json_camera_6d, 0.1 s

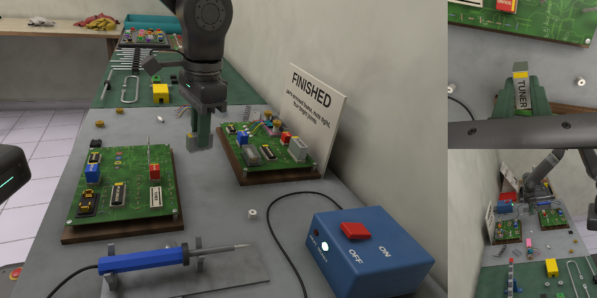R -47 -22 554, -7 86 51, -46 -48 75, 17. Base. Camera 361, 7 -86 -51
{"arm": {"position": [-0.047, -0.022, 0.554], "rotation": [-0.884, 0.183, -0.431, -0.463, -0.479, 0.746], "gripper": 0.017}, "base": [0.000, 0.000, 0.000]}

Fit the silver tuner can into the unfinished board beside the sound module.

{"arm": {"position": [-0.059, -0.013, 0.534], "rotation": [-0.989, 0.007, -0.151, -0.133, -0.513, 0.848], "gripper": 0.000}, "base": [0.000, 0.000, 0.000]}
